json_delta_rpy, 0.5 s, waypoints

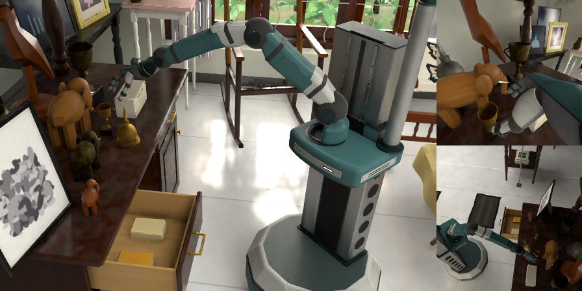R 536 -606 354, 65 -6 -76, -10 -100 0, 74, tips 15 2 124, 21 91 126, 4 92 125. Camera 1156 830 1157, -50 -66 -56, -80 60 1

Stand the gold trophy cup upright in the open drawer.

{"arm": {"position": {"x": 51.4, "y": -2.4, "z": -60.6}, "rotation": {"roll": -0.2, "pitch": 0.0, "yaw": 3.2}, "thumb": {"thumb_x": -0.5, "thumb_y": -0.6, "thumb_z": 0.3}, "index": {"index_x": 0.1, "index_y": 0.5, "index_z": -0.8}, "middle": {"middle_x": 0.1, "middle_y": 0.6, "middle_z": -0.5}}}
